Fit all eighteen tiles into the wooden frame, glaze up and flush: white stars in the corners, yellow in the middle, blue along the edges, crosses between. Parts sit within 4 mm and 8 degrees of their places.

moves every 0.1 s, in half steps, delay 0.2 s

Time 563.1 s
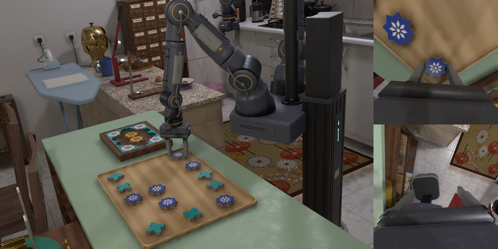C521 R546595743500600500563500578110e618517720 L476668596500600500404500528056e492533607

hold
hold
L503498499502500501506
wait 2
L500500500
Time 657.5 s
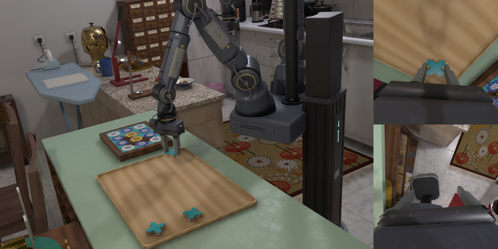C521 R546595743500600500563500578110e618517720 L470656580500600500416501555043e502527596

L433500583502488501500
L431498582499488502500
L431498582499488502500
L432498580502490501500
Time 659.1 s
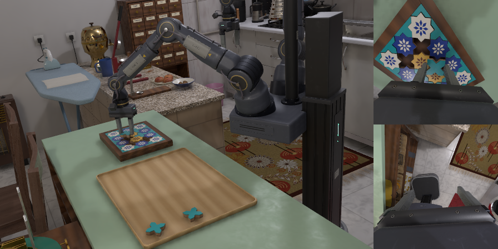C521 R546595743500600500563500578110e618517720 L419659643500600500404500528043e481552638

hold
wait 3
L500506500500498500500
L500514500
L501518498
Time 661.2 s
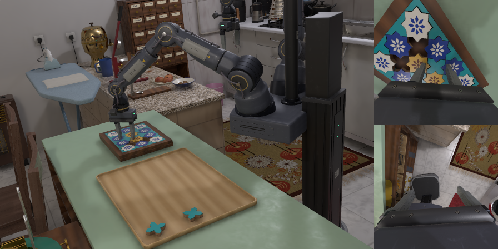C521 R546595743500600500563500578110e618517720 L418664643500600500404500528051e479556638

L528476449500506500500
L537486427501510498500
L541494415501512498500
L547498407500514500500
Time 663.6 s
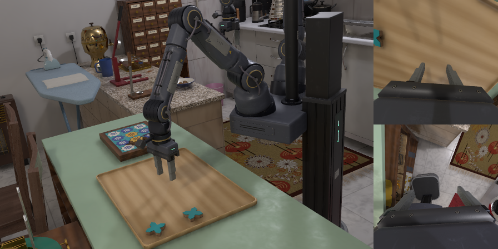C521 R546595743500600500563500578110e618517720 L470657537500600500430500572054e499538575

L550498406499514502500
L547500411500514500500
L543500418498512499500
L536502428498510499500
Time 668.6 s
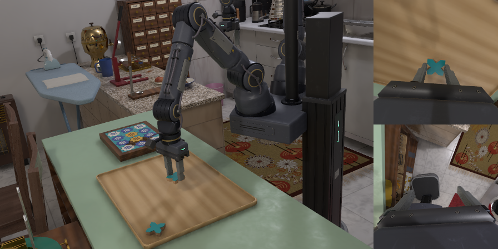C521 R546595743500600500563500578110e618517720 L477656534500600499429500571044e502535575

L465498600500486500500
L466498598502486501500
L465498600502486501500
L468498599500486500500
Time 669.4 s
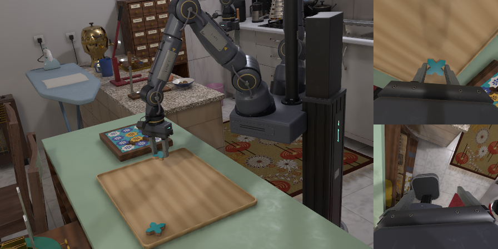C521 R546595743500600500563500578110e618517720 L461656578500600500416500554044e497530596

L465498600500486500500
L465498600499486502500
L465498600499486502500
L465498600502486501500
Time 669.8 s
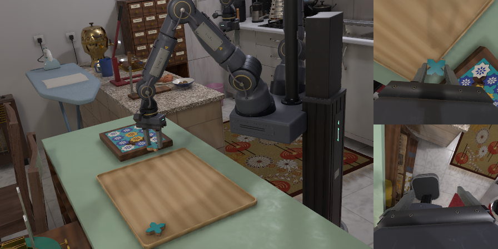C521 R546595743500600500563500578110e618517720 L453656600501600500411501545044e494531609

L467500595502484501500
L470500589502486501500
L474502578500490500500
L480506559500492500500
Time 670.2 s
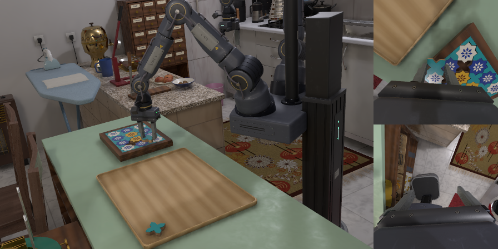C521 R546595743500600500563500578110e618517720 L445656622500600500406500534044e492534623

L488510540
L492514525
L495508511
hold
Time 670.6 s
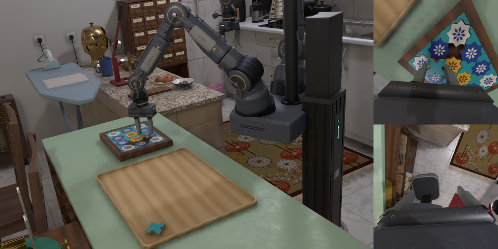C521 R546595743500600500563500578110e618517720 L441658636500600500404501528044e490538633

L503498499
hold
hold
hold
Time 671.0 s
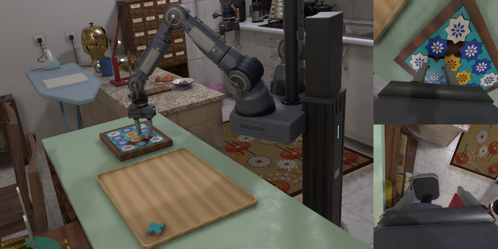C521 R546595743500600500563500578110e618517720 L440659637500600500404500528044e489540634

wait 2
L501506498
L501514498500498500500
L501516498
L501516498
L501512498
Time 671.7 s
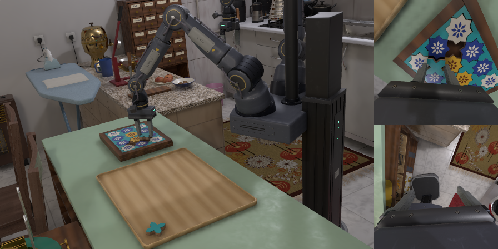C521 R546595743500600500563500578110e618517720 L440661637500600500404500528044e488541634

L502506501499500502510
L502502501499500502507
hold
hold
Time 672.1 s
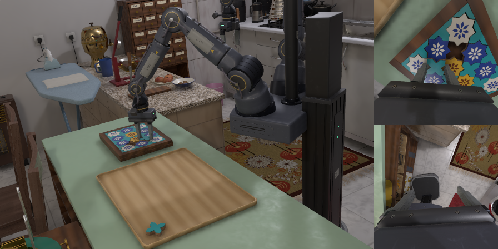C521 R546595743500600500563500578110e618517720 L440664637500600500404500527044e487542635

hold
hold
hold
hold
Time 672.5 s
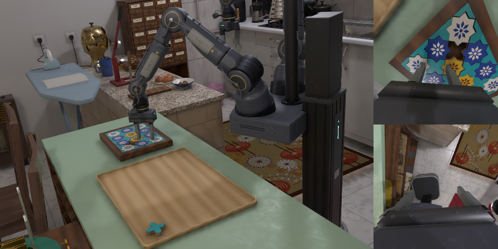C521 R546595743500600500563500578110e618517720 L440664637500600500404500527051e487542635

L502482496
L502468490500500500504
L507468466
L512478440
L513486417
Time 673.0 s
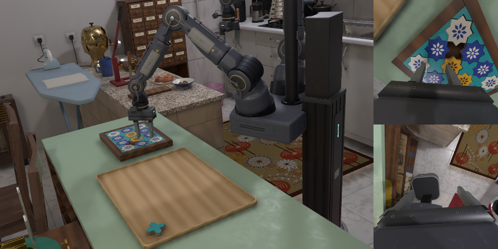C521 R546595743500600500563500578110e618517720 L440660636500600500404500528051e489540634

L516494403
L519498395
L519498391
L519498391
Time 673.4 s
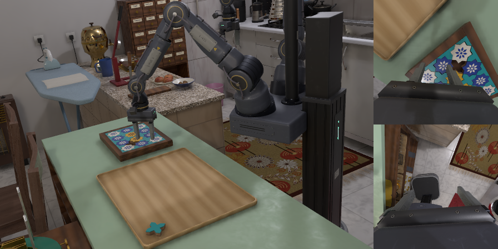C521 R546595743500600500563500578110e618517720 L442658620500600500404500527055e490536624

L518498393
L519500391
L518498393500500500500
L518498393
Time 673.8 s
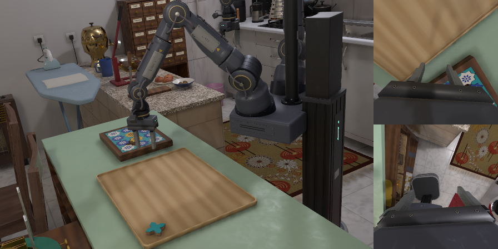C521 R546595743500600500563500578110e618517720 L446657596500600500404500528055e490535610

L518498393
L519498391
L518498395
L519498391
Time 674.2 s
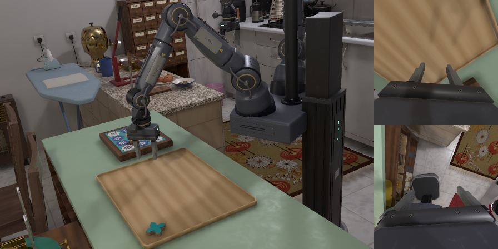C521 R546595743500600500563500578110e618517720 L450658572500600500404500528055e490536597

L519498397
L520498394
L519498395
L518498393
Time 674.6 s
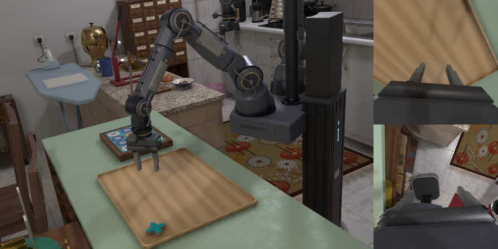C521 R546595743500600500563500578110e618517720 L453657549500600500404500528055e490540586

L518498395
L519498391
L519498395
L520498394
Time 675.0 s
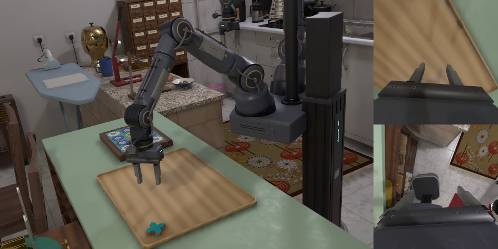C521 R546595743500600500563500578110e618517720 L457657525500600500404500528055e490547575

L520498394
L518500399
L518500404
L516502420
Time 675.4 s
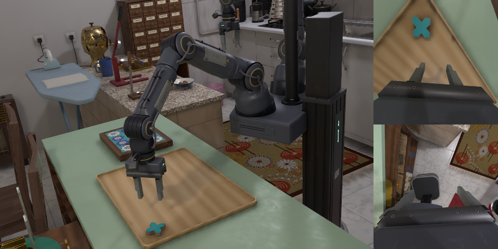C521 R546595743500600500563500578110e618517720 L460657503500600500404500528055e491558562

L512504436
L508510454
L506512470
L503508486
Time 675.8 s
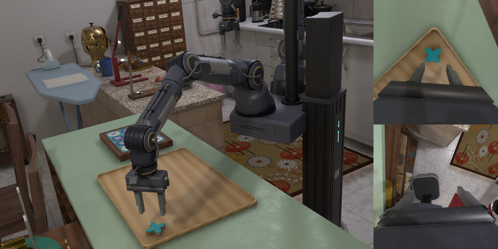C521 R546595743500600500563500578110e618517720 L463658484500600500404500528055e494573551

hold
hold
hold
hold
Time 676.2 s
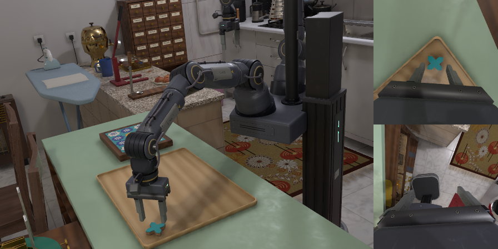C521 R546595743500600500563500578110e618517720 L464660480500600500404500528055e496578548

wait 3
L506514502
L507528505
L505530504
L502522501
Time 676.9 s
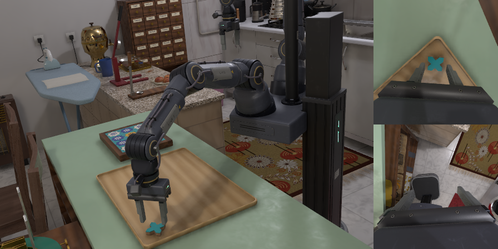C521 R546595743500600500563500578110e618517720 L464662480500600500404500528055e496578548

L502514501
L502506501
L502502501
L502500501
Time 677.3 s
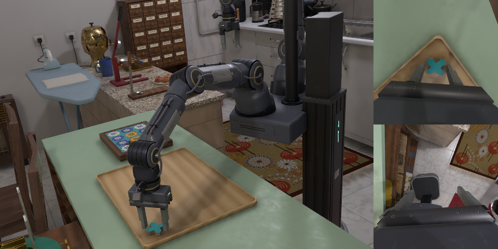C521 R546595743500600500563500578110e618517720 L464667481500600500404500528055e496581547

hold
L502498501500500500496
hold
hold
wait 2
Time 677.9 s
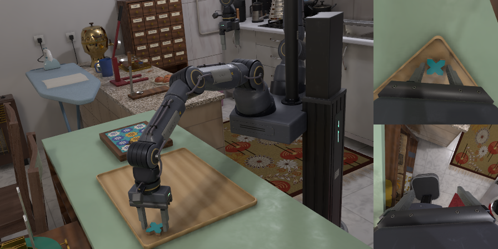C521 R546595743500600500563500578110e618517720 L464668481500600500404500528055e496582547

L502498501500500500496
hold
L502498501500500500496
hold
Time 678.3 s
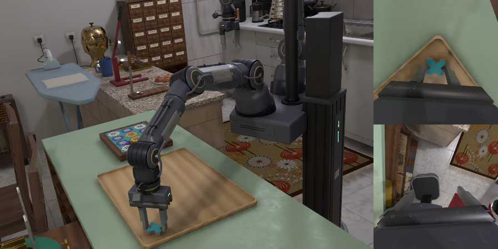C521 R546595743500600500563500578110e618517720 L464668481500600500404500528047e496582547

L502498501500500500496
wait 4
L504482502
L503464503
L498448514
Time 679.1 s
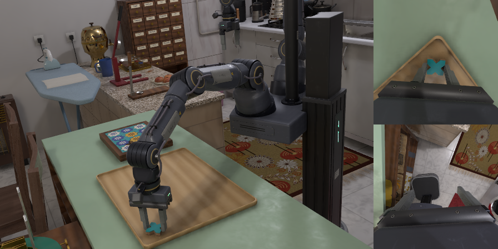C521 R546595743500600500563500578110e618517720 L464668481500600500404500528044e496582547

L493446532
L484458560
L479480587
L475490602
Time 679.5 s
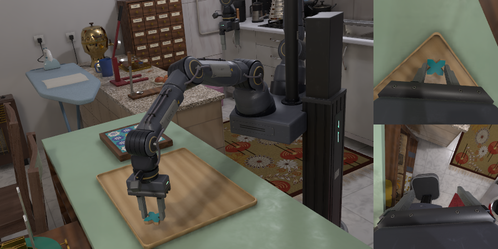C521 R546595743500600500563500578110e618517720 L463658484500600500404500528044e495572551

L474496606
L474498606
L475498607
L477498603
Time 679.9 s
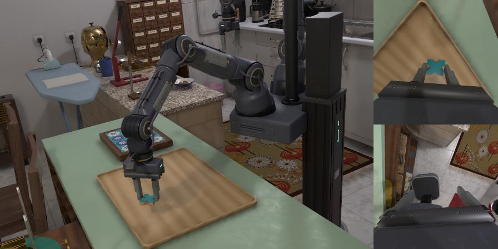C521 R546595743500600500563500578110e618517720 L458656504500600500404500528043e490557564

L474498604
L474498604
L474496606
L474496604
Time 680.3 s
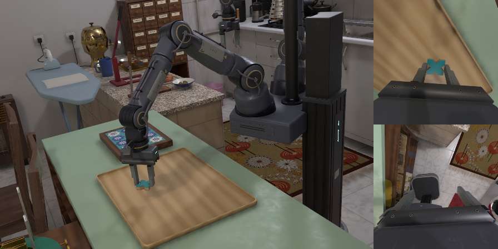C521 R546595743500600500563500578110e618517720 L452656527500600500404500527043e489548576

L476498605
L476498605
L475498602
L474498606
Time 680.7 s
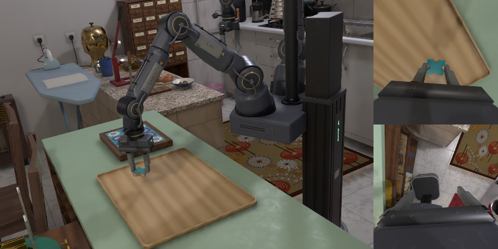C521 R546595743500600500563500578110e618517720 L446656551500600500404500528043e488542588

L476498605
L474498606
L475498602
L474498604502502501500
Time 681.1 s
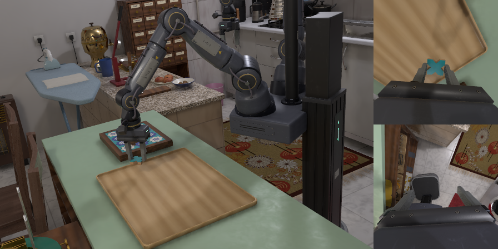C521 R546595743500600500563500578110e618517720 L440656574500600500404500527043e487539599

L474498604
L474498604
L474498604
L476498600
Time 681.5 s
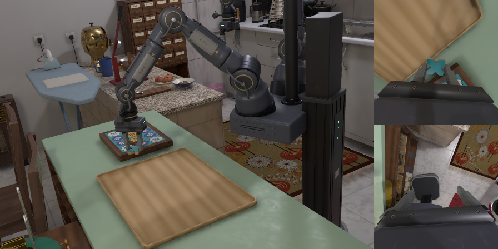C521 R546595743500600500563500578110e618517720 L434656596500600500404500528044e485539610

L479500593
L480502580
L485506563
L490510546
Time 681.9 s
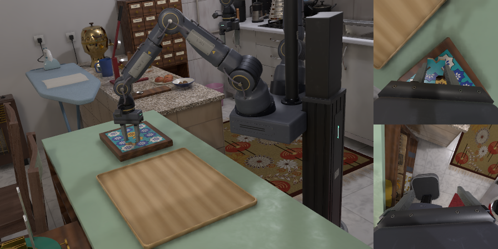C521 R546595743500600500563500578110e618517720 L429656619500600500404500528044e484542623

L496512526
L497508512
L501502503
hold
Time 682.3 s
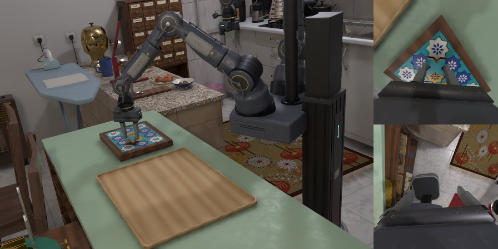C521 R546595743500600500563500578110e618517720 L426659629500600500404500528044e483545628

hold
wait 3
L500506500
L500514500498498499500
L501516498
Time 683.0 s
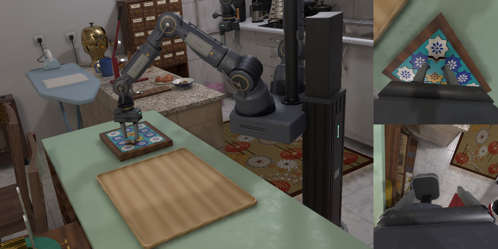C521 R546595743500600500563500578110e618517720 L426659629500600500404500528044e482546629

L501514498
L503512499
L502508501501500503510
L502502501502500501507
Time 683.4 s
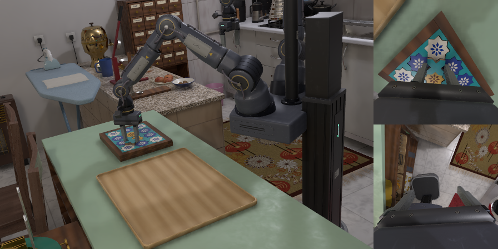C521 R546595743500600500563500578110e618517720 L426663629501600500404501527044e481548630

L501498498500500500500
L501498498
hold
hold
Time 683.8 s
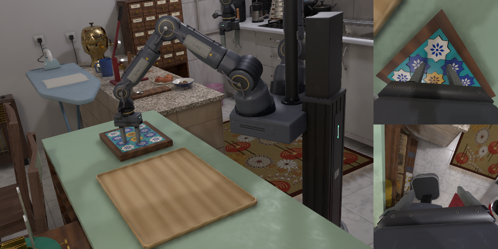C521 R546595743500600500563500578110e618517720 L426664629500600500404500527051e480549629

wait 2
L502482501
L502464501500500500540
L502446501500500500540
L503434503500500500540
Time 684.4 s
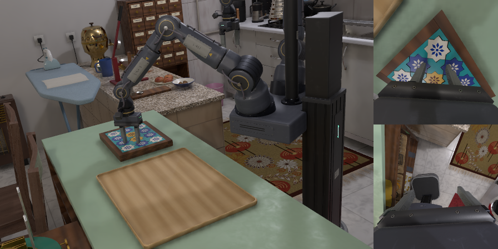C521 R546595743500600500563500578110e618517720 L426663629500600500404500527051e481548629

L506420518500500500540
L507416531500500500540
L509418551500500500527
L510426569
